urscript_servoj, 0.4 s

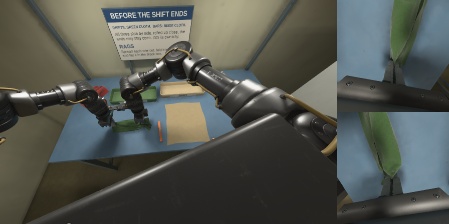R joints 84 -2 -114 83 -66 -3 102, 484 -9 42, 0 0 -100, 96 -28 0, 4. L joints 86 17 -116 86 -63 -1 52, 536 164 42, -1 0 -100, -96 28 1, 3. Torso joints 838. Base. Head -23 57. Camera 115 -27 670, 50 -21 -84, -39 -92 0
servoj([1.4731, -0.0362, -1.9873, 1.4438, -1.1518, -0.0439, 1.7789]) # right
rq_move(246) # right
servoj([1.5038, 0.3045, -2.0250, 1.4934, -1.0927, -0.0210, 0.9150]) # left
rq_move(247) # left
set_torso([0.838])
set_base([0.000, 0.000, 0.0000])
set_head([-0.4010, 1.0013])

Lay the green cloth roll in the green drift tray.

servoj([1.4706, -0.0391, -1.9905, 1.4220, -1.1480, -0.0330, 1.7619]) # right
rq_move(250) # right
servoj([1.5000, 0.2974, -2.0278, 1.4677, -1.0900, -0.0090, 0.8993]) # left
rq_move(253) # left
set_base([0.010, 0.000, 0.0000])
set_head([-0.3987, 1.0006])
